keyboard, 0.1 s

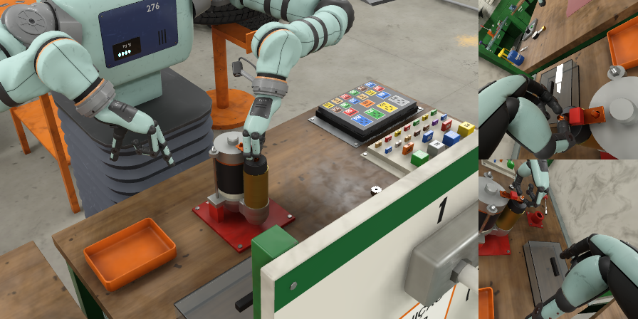R -177 535 724, 0 100 0, 98 0 -20, 60, tips 13 -11 103, 13 88 104, 5 37 63. L 10 610 826, 0 100 0, 31 0 95, 5, tips 14 -26 90, 16 -50 92, 5 -36 60. Base. Camera 795, -2 60 80, 100 3 0

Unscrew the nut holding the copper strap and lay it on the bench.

R> x1 L> e1 z2
